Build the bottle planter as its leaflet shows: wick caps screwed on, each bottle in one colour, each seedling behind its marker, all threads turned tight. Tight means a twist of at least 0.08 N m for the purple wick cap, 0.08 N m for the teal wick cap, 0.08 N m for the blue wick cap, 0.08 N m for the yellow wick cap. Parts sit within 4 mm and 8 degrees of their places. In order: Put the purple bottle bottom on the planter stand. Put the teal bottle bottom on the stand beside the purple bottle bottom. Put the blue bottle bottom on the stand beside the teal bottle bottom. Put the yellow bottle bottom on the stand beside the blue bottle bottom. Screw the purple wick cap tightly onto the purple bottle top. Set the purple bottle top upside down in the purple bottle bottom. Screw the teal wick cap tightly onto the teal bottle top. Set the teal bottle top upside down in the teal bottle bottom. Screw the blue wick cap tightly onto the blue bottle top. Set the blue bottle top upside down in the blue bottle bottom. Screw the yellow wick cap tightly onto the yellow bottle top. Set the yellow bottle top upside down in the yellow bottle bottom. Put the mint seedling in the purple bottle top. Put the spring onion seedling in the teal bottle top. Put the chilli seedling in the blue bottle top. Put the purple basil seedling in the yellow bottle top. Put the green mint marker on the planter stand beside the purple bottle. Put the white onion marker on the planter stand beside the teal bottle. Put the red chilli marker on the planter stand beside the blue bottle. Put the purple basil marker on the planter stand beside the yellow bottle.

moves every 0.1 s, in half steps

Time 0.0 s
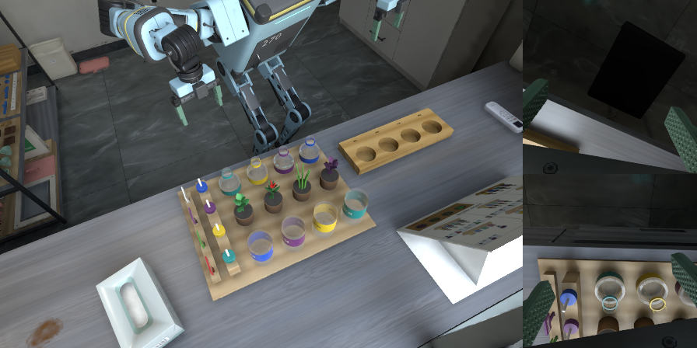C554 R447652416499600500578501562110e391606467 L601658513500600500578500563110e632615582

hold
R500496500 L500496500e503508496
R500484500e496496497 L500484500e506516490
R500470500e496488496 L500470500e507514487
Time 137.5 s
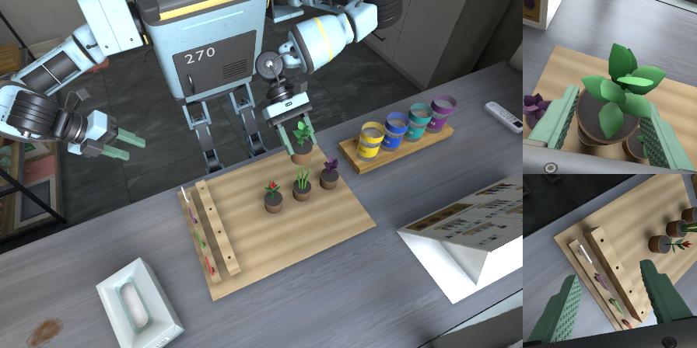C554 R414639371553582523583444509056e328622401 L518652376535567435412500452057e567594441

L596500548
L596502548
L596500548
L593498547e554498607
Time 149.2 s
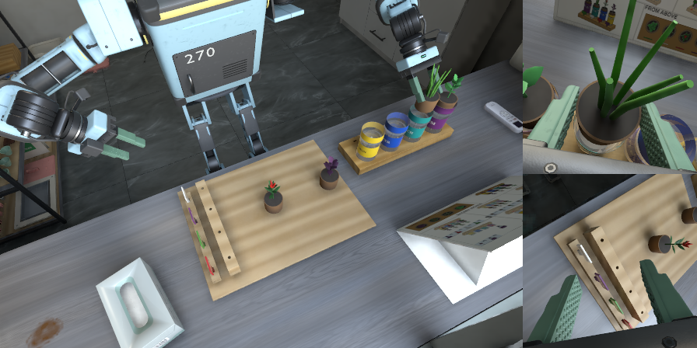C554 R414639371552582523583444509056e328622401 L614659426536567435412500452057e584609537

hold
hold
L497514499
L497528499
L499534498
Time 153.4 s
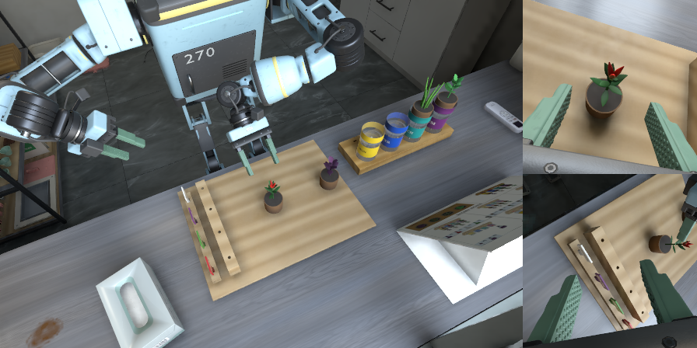C554 R414639371552582523583445509056e328622401 L492671376536567435412500452070e545611425

L502504495
hold
hold
L505518493
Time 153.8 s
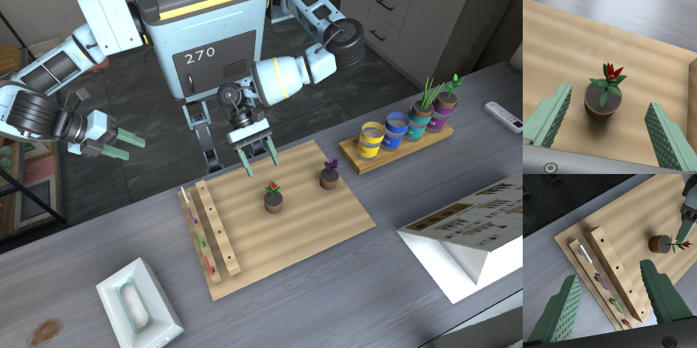C554 R414639371552582523583444509056e328622401 L493672375535567435412500452070e545612425

L510538484
L515560472
L517574467
L516570469
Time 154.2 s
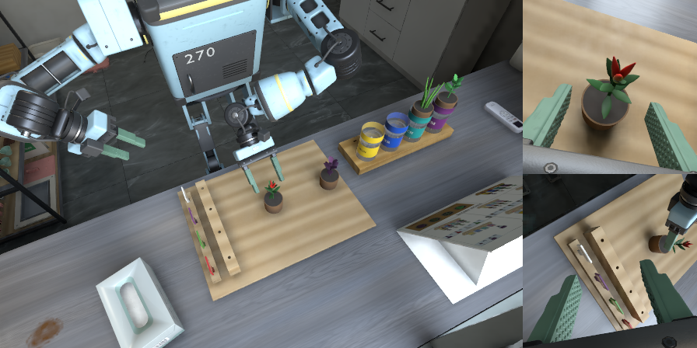C554 R414639371552582523583445509056e328622401 L496686369536567435412500452070e545618426

L514558475500500500497
L511548481
L506536486500500500497
L504520491498500501497
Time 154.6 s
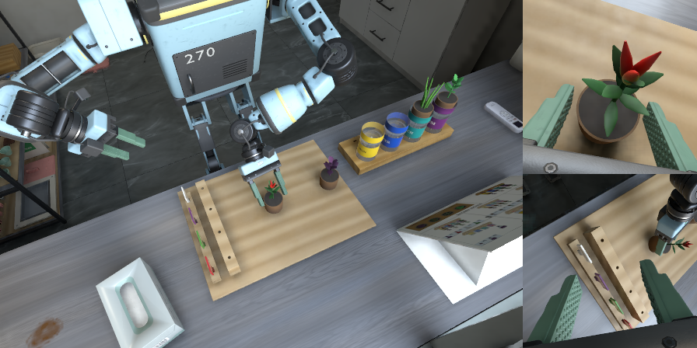C554 R414639371552582523583445509056e328622401 L498695365536567435412500452064e543624427

hold
L501500502500500500497
hold
L500500500500500500497
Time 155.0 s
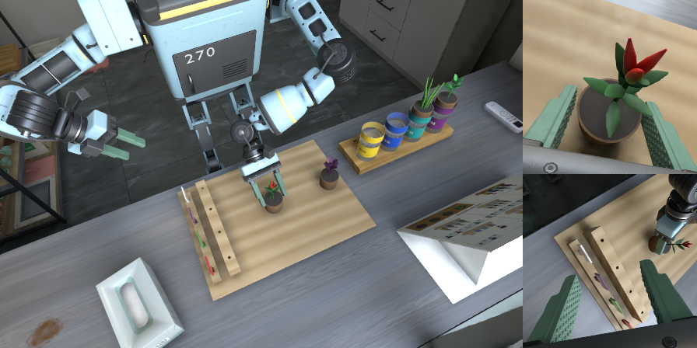C554 R414639371552582523583444509056e328622401 L498695365536567435412500452058e543625427

hold
L500500500500500500497
hold
L500496500500500500497
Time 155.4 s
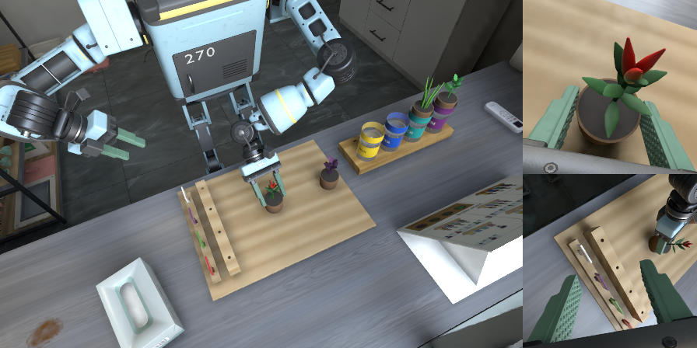C554 R414639371552582523583444509056e328622401 L498695365536567435412500452057e543625427

L500478500
L500454500
L500428500e512450496
L500406500
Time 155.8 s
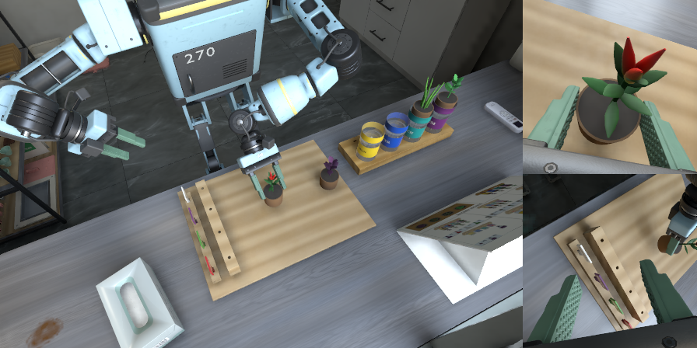C554 R414639371552582523583444509056e328622401 L498683365536567434412500452057e545619426

L500398500
L503396501
L513394507
L529404517
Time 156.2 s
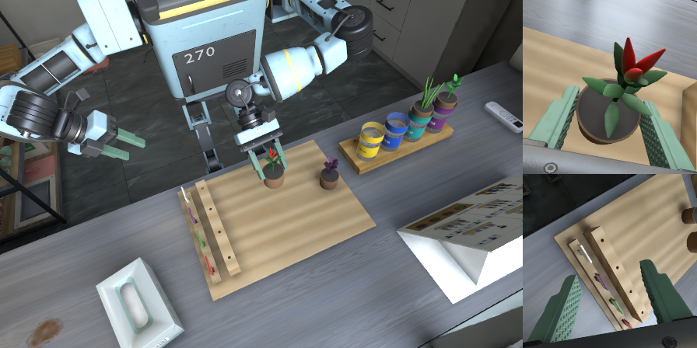C554 R414639371553582523583444509056e328622401 L500660366535567435412500452057e549605427

L556430530
L579456541
L592480548e581476567
L595494550e581484576
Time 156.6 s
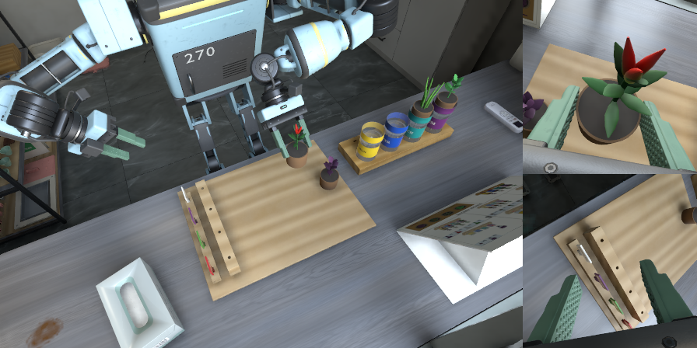C554 R414639371553582523583444509056e328622402 L518652376535567435412499452057e565598439

L593500551e576492583
L593502551
L595498550499500498500
L596502552
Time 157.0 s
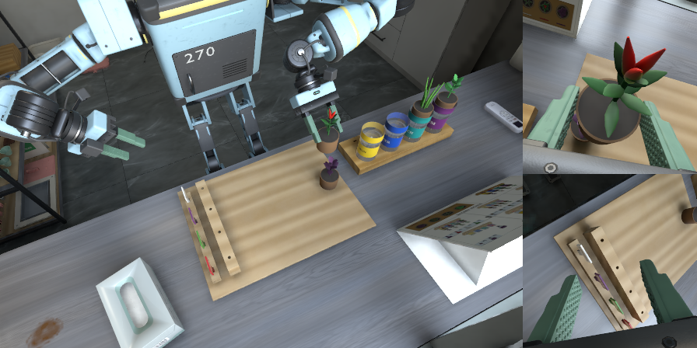C554 R414639371553582523583444509056e328621402 L539652387536567434412500452057e581597459

L595500550
L596500552
L594498553
L593498551
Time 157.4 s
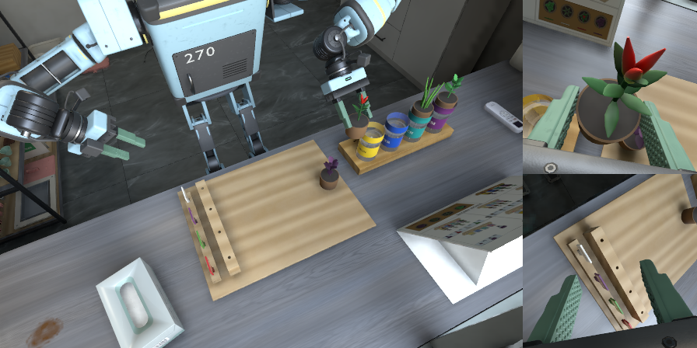C554 R414639371553582523583444509056e328622402 L560652399536567435412500452057e591599486

L595500550
L595500550
L596500552
L593502551
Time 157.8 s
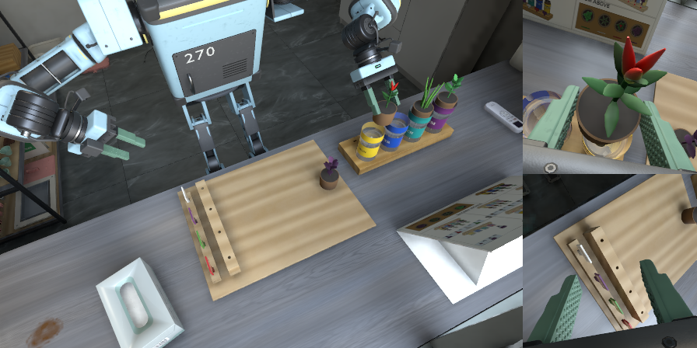C554 R414639371553582523583444509056e328622402 L581652410535567435412500452057e592603513

L587510548
L574520539
L546530524
L518532509
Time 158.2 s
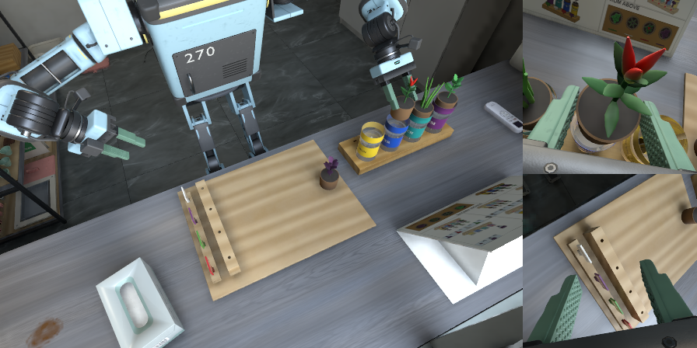C554 R414639371552582523583444509056e328622402 L594657417535567435412500452057e588606527

L504522503
hold
hold
L500502500
L502514499
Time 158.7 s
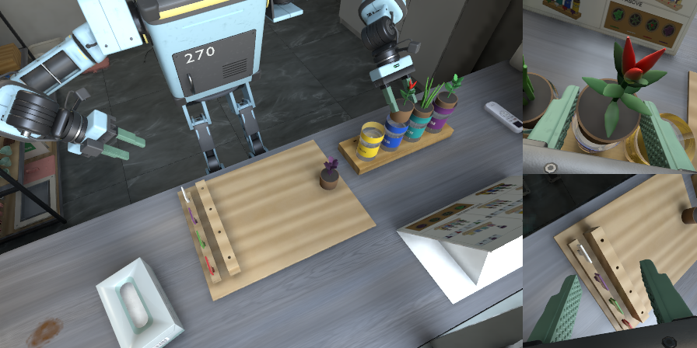C554 R414639371552582523583444509056e328622402 L594659418536567435412500452057e588606527

L502526499
L500532500
L500532500
L500532500
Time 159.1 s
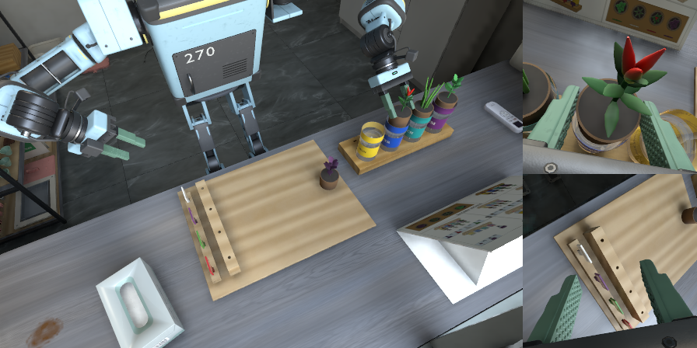C554 R414639371552582523583445509056e328622401 L594666417536567435412500452057e589607526

L500526500500500500513
L500516500
L500506500
hold
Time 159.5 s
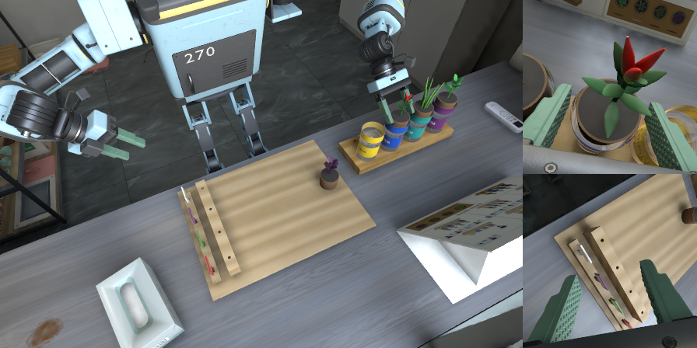C554 R414639371552582523583444509056e328622402 L594669417536567435412500452070e589607524

hold
hold
L493488513
L484474526503500501500
L473462543510496506500
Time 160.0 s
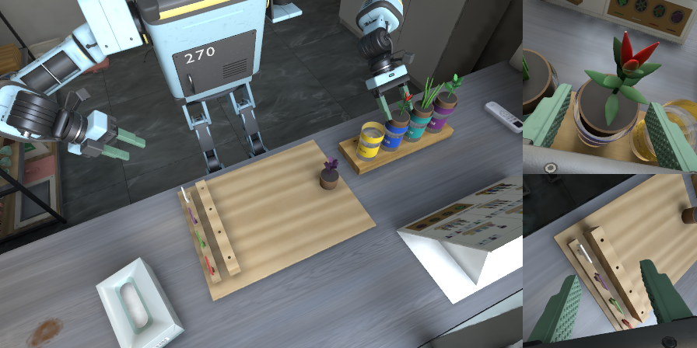C554 R414639371552582523583444509056e328622401 L593667420536568436412500452070e588607528

L458456550519494511500
L437464534527492518500
L419476508531488520500
L412490477524490512500
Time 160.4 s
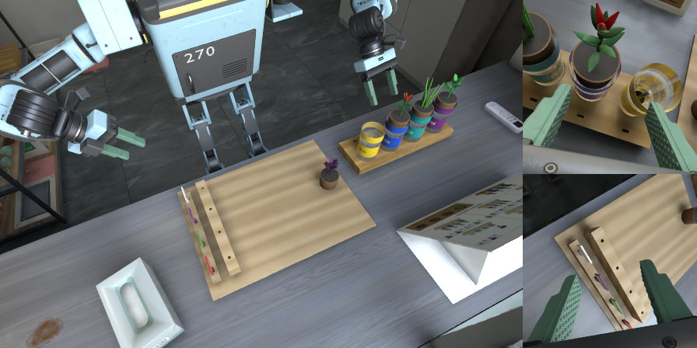C554 R414639371552582523583444509056e328622402 L582659427531579448415499447070e589605526

L412500455513492507500
L414506445504496503500e516484373
L415508442499500498500e506486371
L416510441493502495500e497492374
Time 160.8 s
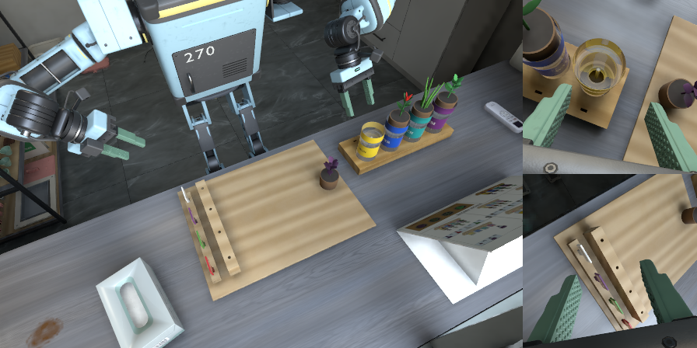C554 R414639371552582523583445509056e328621402 L561659416531584456418500443070e592602499

L416516441489504492500
L416516444484508490500
L416522446478510489500
L432530449478510487500
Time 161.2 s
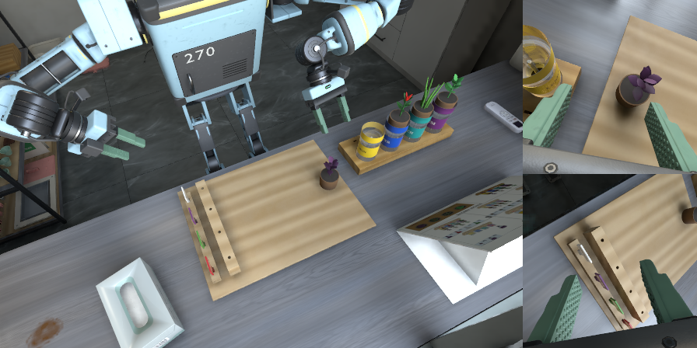C554 R414639371552582523583445509056e328622401 L543663404534576444415500447070e588605473

L450538449478510489500
L476536458486508494500e479526459
L497528472494504496500
L504514487
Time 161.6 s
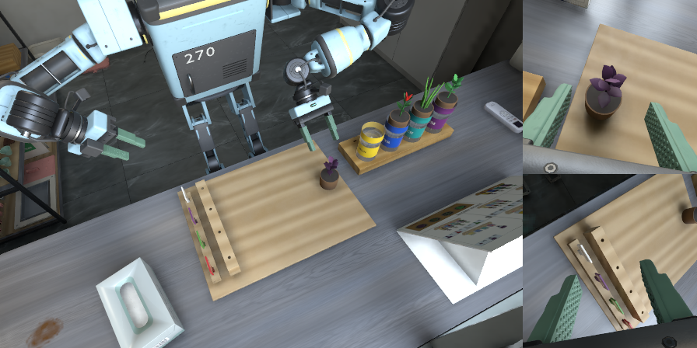C554 R414639371552582523583445509056e328622401 L536671394536567435412500452070e583612462

hold
hold
hold
L504518494
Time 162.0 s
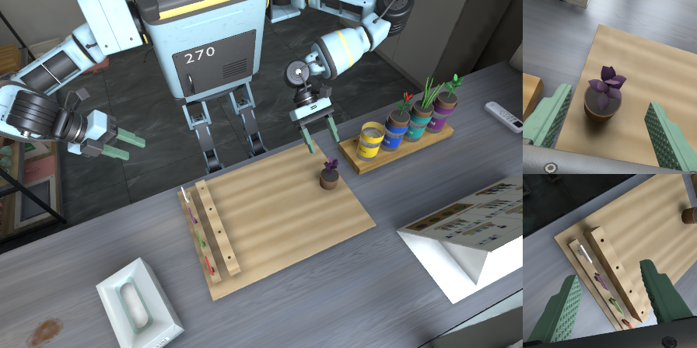C554 R414639371552582523583444509056e328622401 L536672394536567435412500452070e583612462

L508538485
L514562475
L517576471
L515570472
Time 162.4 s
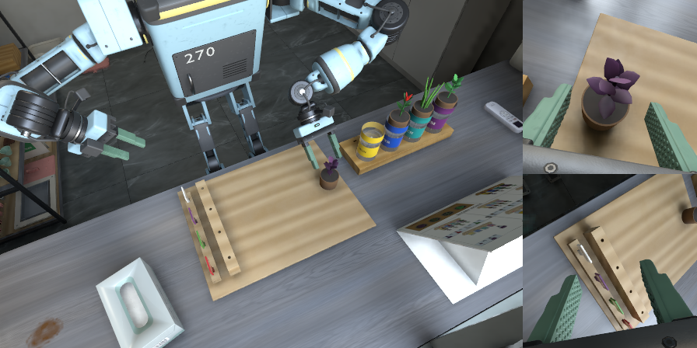C554 R414639371552582523583445509056e328622401 L539686388536567435412500452070e581618461

L512558476500500500497
L511546481
L508536485500500500497
L504520491
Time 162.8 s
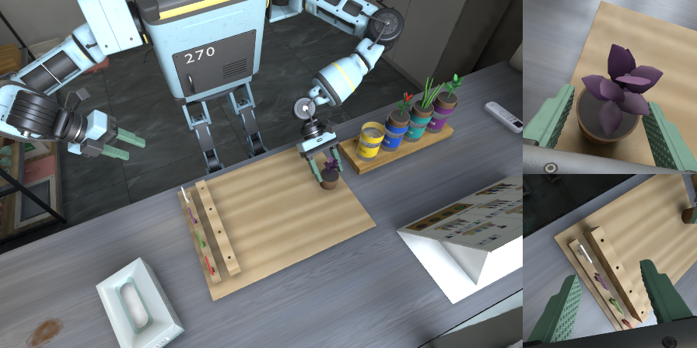C554 R414639371552582523583445509056e328622401 L541695384536567435412501452065e579624459

L502506499498500501497
hold
L500500500500500500497
hold
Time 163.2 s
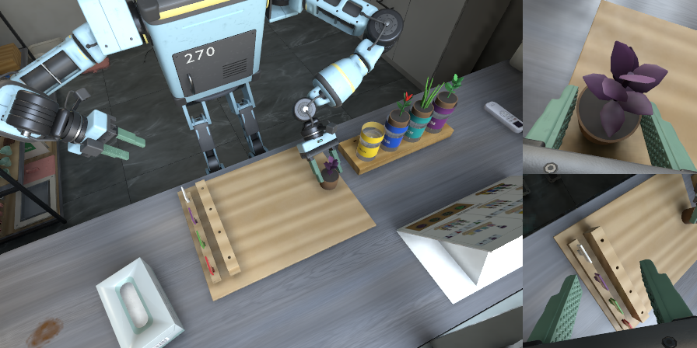C554 R414639371552582523583444509056e328622401 L542696384536567435412500452059e579625459

L500500500500500500497
hold
L500496500500500500497e500490496
L500480500
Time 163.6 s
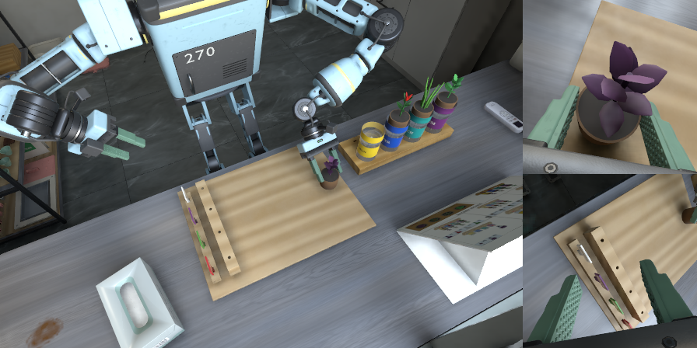C554 R414639371552582523583445509056e328622401 L542695384536567435412500452057e579624459

L500458500
L500432500
L500410500
L500398500
